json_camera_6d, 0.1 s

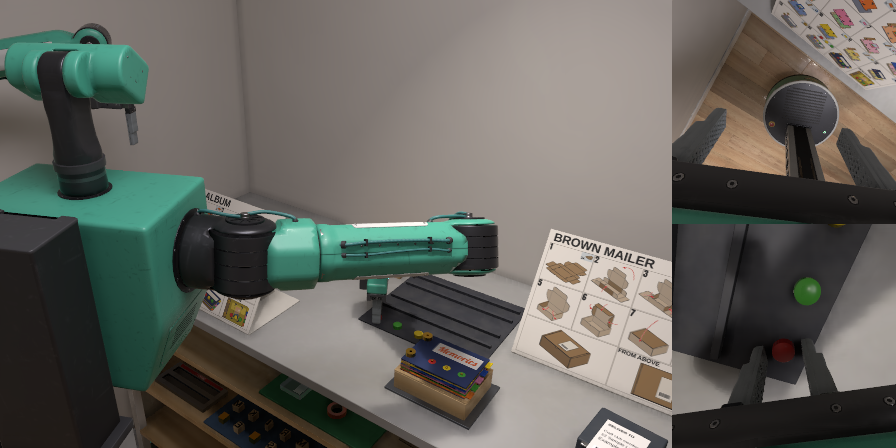R 104 226 1508, 0 89 45, -14 45 -88, 34. L -513 -196 1353, 0 90 44, 98 9 -20, 110. Base. Camera 893, 0 -90 -44
{"right": {"position": [0.104, 0.226, 1.508], "rotation": [0.990, 0.063, -0.129, -0.143, 0.448, -0.883], "gripper": 0.034}, "left": {"position": [-0.513, -0.196, 1.353], "rotation": [0.218, -0.432, 0.875, 0.976, 0.094, -0.196], "gripper": 0.110}, "base": [0.000, 0.000, 0.000]}

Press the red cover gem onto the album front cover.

{"right": {"position": [0.104, 0.225, 1.509], "rotation": [0.990, 0.063, -0.129, -0.143, 0.446, -0.884], "gripper": 0.000}, "left": {"position": [-0.513, -0.196, 1.354], "rotation": [0.217, -0.431, 0.876, 0.976, 0.093, -0.196], "gripper": 0.110}, "base": [0.000, 0.000, 0.000]}
